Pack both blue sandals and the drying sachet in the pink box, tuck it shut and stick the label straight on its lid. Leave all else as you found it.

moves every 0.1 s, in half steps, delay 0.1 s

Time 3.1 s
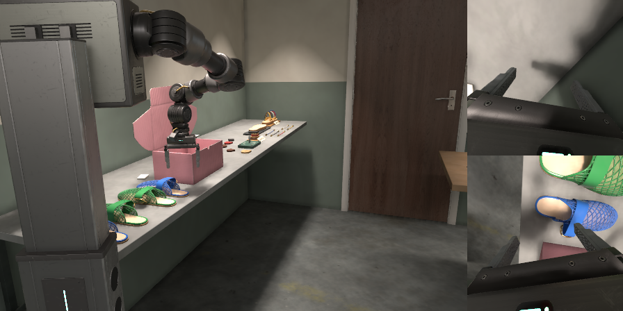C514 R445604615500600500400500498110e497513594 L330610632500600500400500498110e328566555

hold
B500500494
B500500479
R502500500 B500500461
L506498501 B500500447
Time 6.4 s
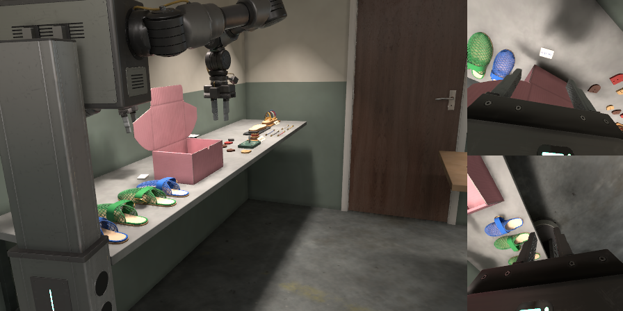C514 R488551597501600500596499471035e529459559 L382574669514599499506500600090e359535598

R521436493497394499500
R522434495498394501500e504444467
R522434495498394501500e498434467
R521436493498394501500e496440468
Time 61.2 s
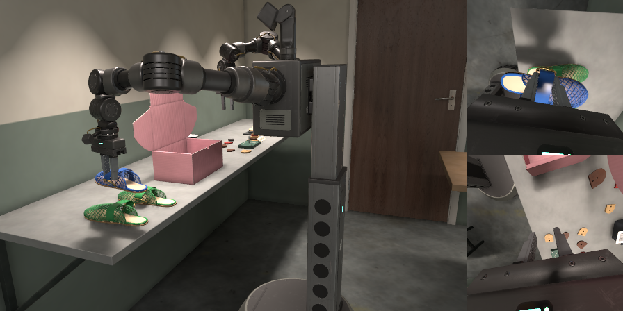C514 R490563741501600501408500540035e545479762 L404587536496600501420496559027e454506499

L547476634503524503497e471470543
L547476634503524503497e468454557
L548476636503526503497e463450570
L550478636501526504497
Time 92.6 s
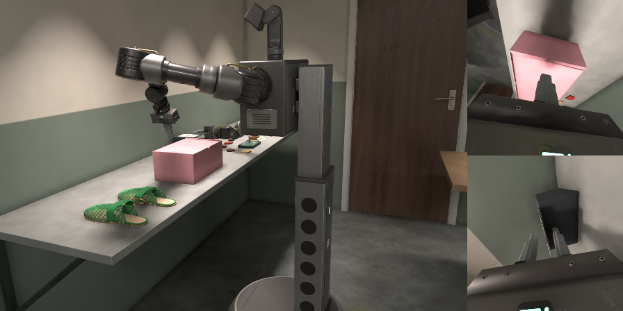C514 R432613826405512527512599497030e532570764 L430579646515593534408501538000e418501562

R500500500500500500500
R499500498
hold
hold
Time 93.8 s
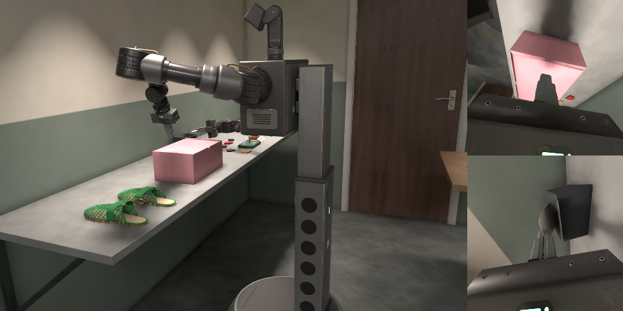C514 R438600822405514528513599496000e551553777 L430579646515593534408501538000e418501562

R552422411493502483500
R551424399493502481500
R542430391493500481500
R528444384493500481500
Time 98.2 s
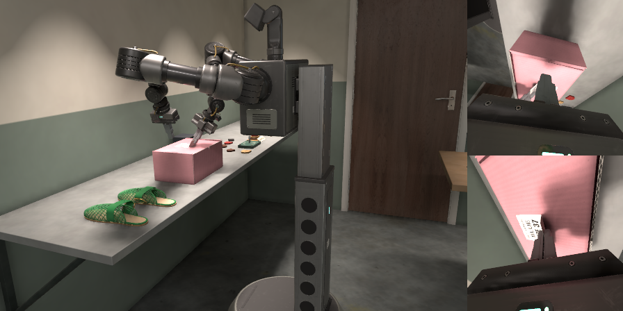C514 R450593681448585512579553469010e477493717 L430579646515593534408501538000e418501562

hold
hold
R509498495499500498500
R519494493
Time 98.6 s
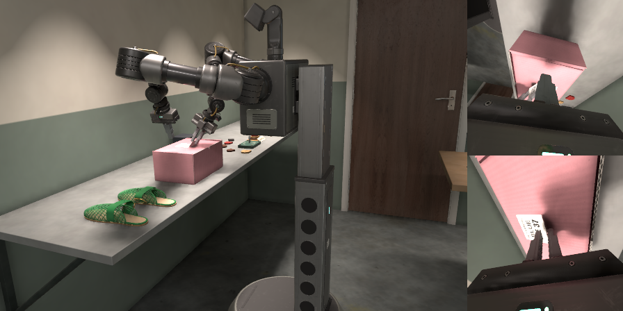C514 R450593681448585512579553469012e477493717 L430579646515593534408501538000e418501562

R529486492497500497500
R533476499496500495500
R531454522495500489500
R526438549493500483538 L504500505
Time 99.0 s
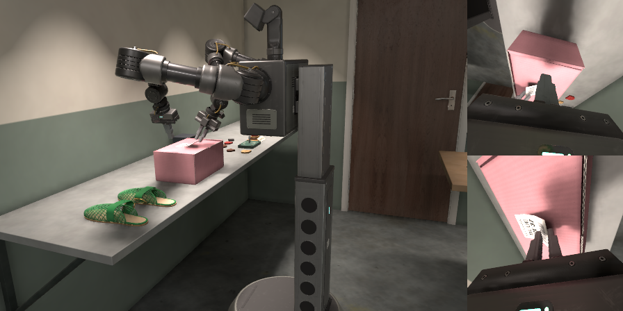C514 R455589680451586511581550468012e478489716 L430579646515593534408501538000e418501562

R523448583494500485500 L521504531
R524470608495500489500 L539510560
R525484620495500491500e604506635 L551514573
R525486620496500493500e613510622 L552514575500498500500
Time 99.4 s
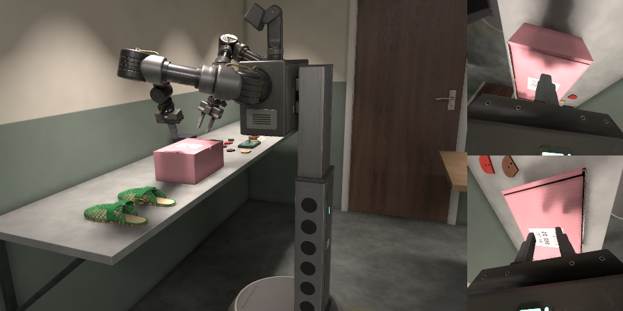C514 R461580701460591507585540466050e498483746 L436581655515593534408501538000e418502572

R524484616498500492500 L551512573
R523482614498500492500 L550512569502498501500
R523484614498500492500 L545520564
R523486612498500492500e608520561 L539530560e513516571
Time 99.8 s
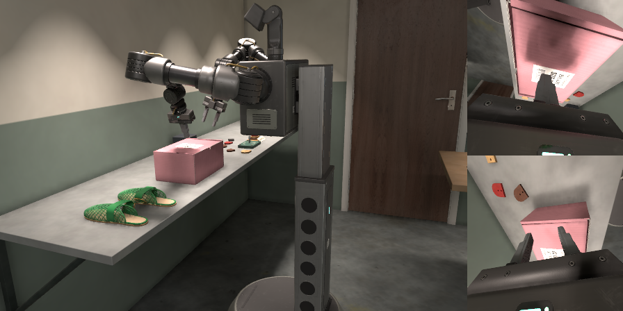C514 R466576725465593505587535465050e523488767 L446584670514593535407500537000e419505588

R519486599498500492500e589516544 L529538552
R514490575498500494500e564512528 L520542542
R507494542 L512540528
L507532519
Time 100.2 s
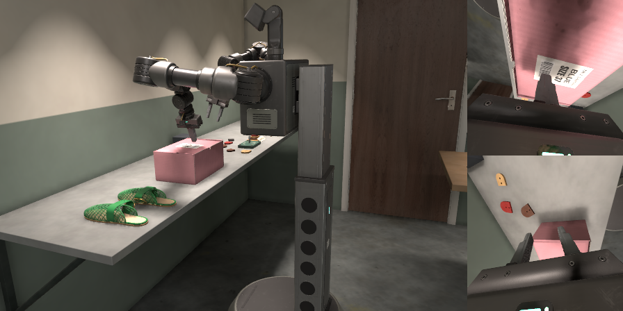C514 R469575740468595503588531465050e536490773 L451591678514593534407500537000e421508598

L505518509
L501506504
hold
hold
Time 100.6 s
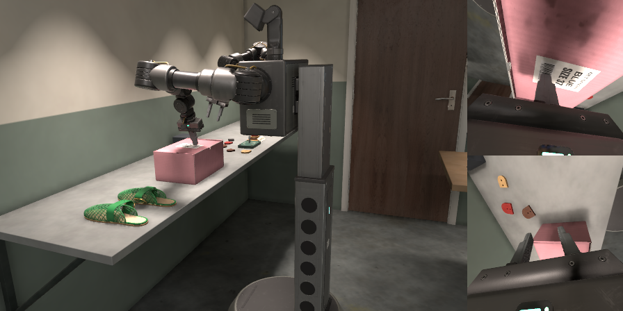C514 R469574741468595503588531465050e537490773 L452595680514593535407500537000e422512601

hold
L499502498
L499506498
L499508498
L500508500
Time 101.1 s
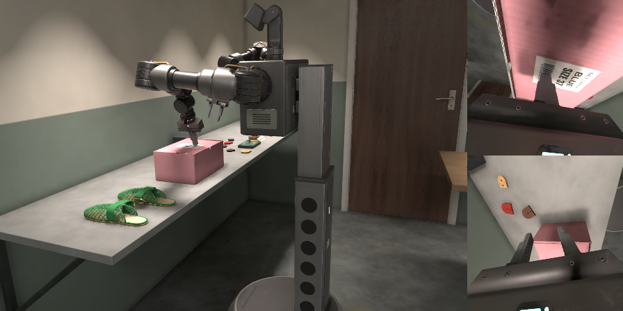C514 R469574741469595504588531465050e537490773 L452595680514593535407500537000e422512601

L500510500
L500510500
L500500500
hold
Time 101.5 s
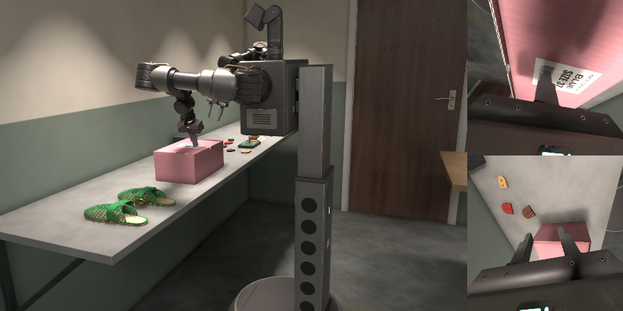C514 R469574741468595504588531465050e537490773 L452596680514593535407500537000e422513601

hold
hold
hold
hold
L500488500
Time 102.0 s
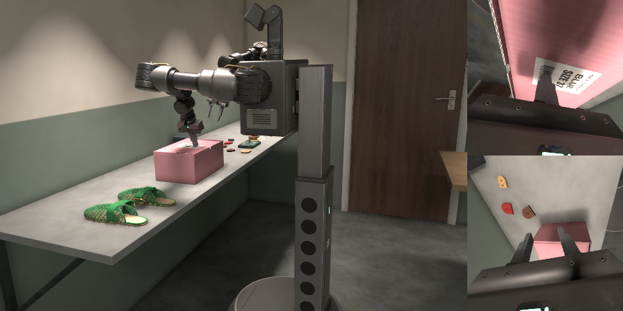C514 R469574741469595504588531465050e537490773 L452596680514593535407500537000e422513601

L494478502
L466480513
L442494522
L451512520
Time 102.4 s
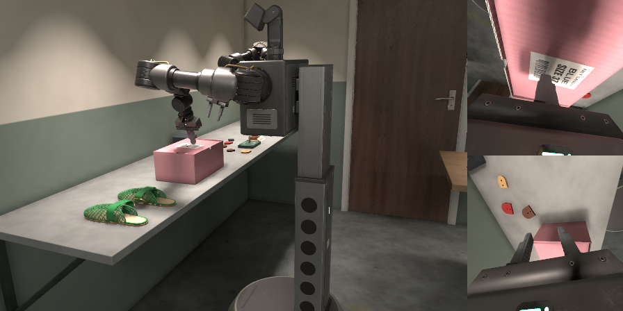C514 R469574741468595504588531465050e537490773 L448593682514593535407500537000e422511601

L479524508
L498520501
L502504499
L502492499
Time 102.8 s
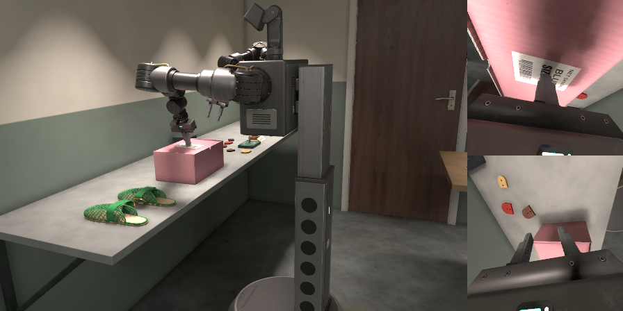C514 R469574741468595504588531465050e537490773 L443596684514593535407500537000e422513602

L496482501
L466482513
L442492522e505492511
L451508518e506500515
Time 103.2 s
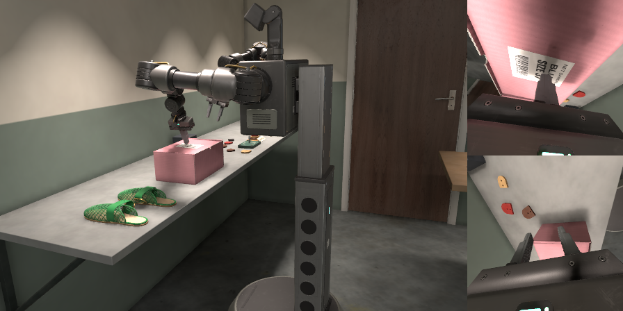C514 R469574741468595504588531465050e537490773 L437593686514593535407500537000e423512603

L477520508
L498518501
hold
hold
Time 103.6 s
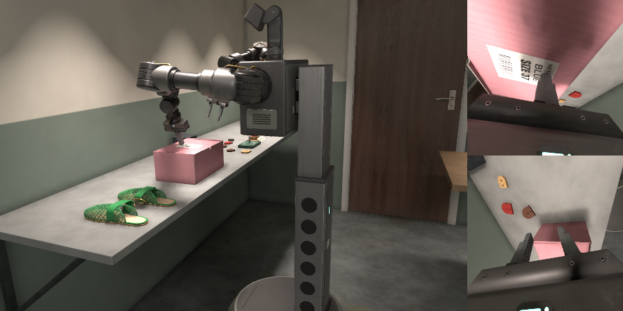C514 R469574741469595504588531465050e537490773 L434596687514593535407500537000e423513604

hold
L501482498
L501460487500500500540
L494444450500500500540
L488444404500500500540
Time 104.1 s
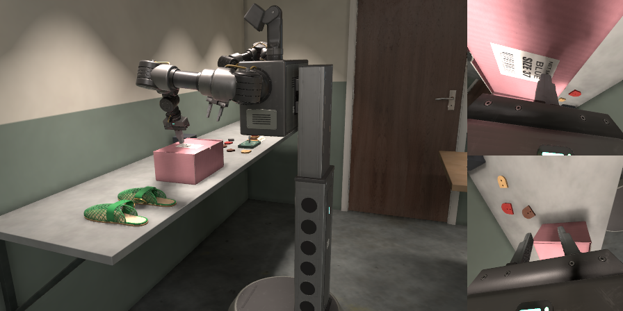C514 R469575741469595503588531465050e537490773 L434592687514593535407500537000e423510602

L484450376500500500540e475462378
L481456364500500500536e483464370
L483460364e492468365
L484462367498500499500e501476367
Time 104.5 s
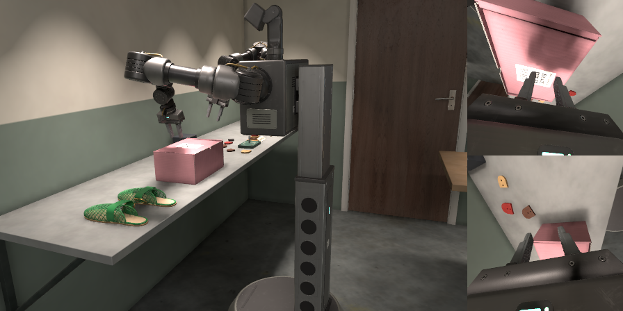C514 R469574741468595503588531465050e537490773 L431582664513593535407499537043e418503580

L487466385e509476381
L490474411
L494484448
hold
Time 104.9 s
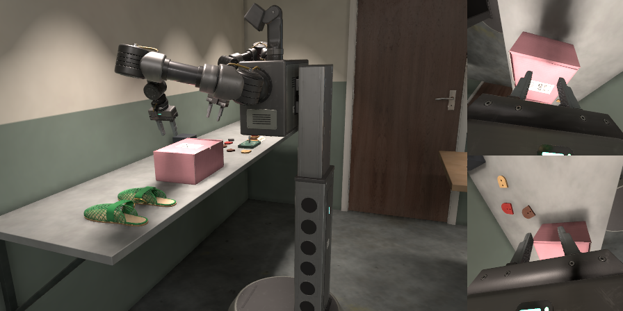C514 R469574741469595503588531465050e537490773 L429575641514593535407500537051e419498556

hold
hold
hold
hold
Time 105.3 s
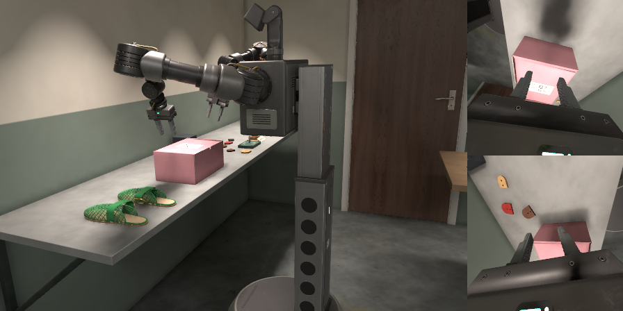C514 R469574741469595503588531465050e537490773 L428574639514593534407500537051e420498554

hold
hold
hold
hold
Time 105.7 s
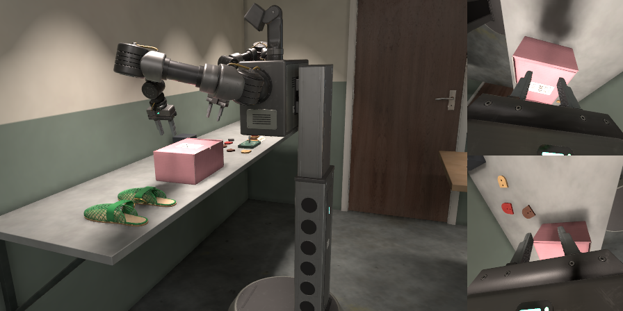C514 R469574741469595504588531465050e537490773 L428574639514593534407500537051e420498554

hold
hold
hold
hold
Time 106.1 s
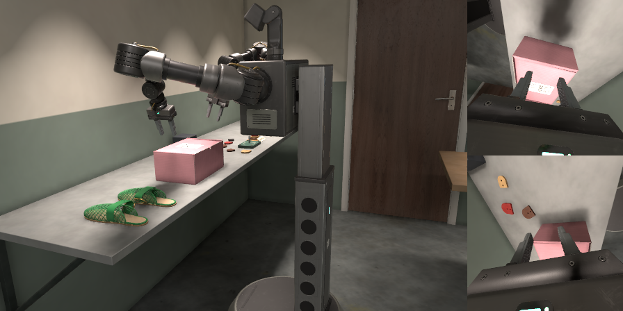C514 R469574741469595504588531465050e537490773 L428574639514593534407500537051e420498554

hold
hold
hold
hold
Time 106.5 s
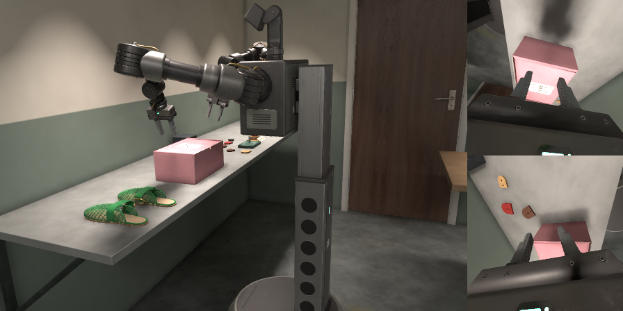C514 R469574741469595503588531465050e537490773 L428574639514593534407500537051e420498554

done
